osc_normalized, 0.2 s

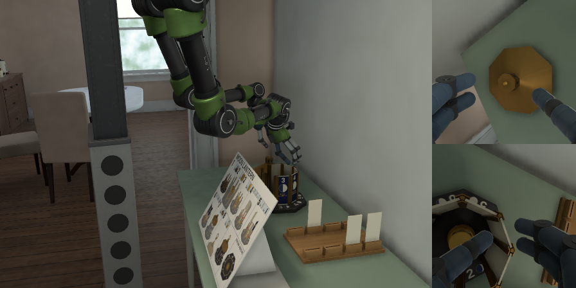R 548 41 186, 40 -23 -89, 27 -90 36, 23, tips 0 -20 145, 12 20 146, -12 20 147. L 598 362 179, 48 13 -87, -60 -68 -43, 59, tips 0 39 145, 12 -38 146, -12 -38 146. Base. Camera -138 -1228 682, 28 92 -29, 95 -30 -2

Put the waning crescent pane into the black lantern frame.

[0.052, -0.274, -0.003, -0.218, -0.123, 0.420, 0.64, 0.000, 0.000, 0.000, 0.000, 0.000, 0.000, 0.000, 0.000, 0.000, 0.000, 0.000, 0.000, 0.000, 0.000, 0.000, 0.06, 0.000, 0.000, 0.000, 0.000, 0.000, 0.000, 0.000, 0.000, 0.000, 0.000, 0.000, 0.000]
